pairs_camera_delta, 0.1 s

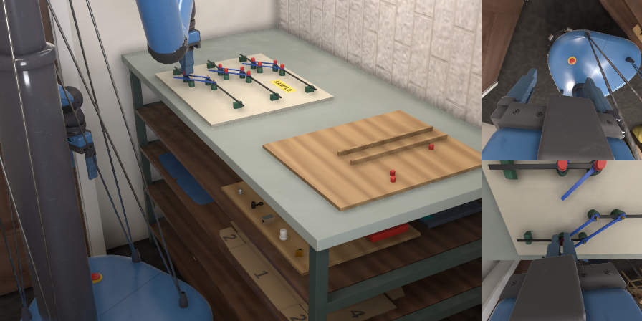R -163 -277 2014, 4 88 47, 59 36 -73, 10. L -471 27 1957, 4 89 46, 79 26 -56, 94. Base. Camera 1508, -4 -89 -46

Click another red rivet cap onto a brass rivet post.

R: position x=+0 y=+1 z=+0 rotation rx=+0.1 ry=+0.0 rz=+0.0 grip=+12 | L: position x=+0 y=+0 z=+0 | base forward=+0 left=+0 turn_left=+0.0
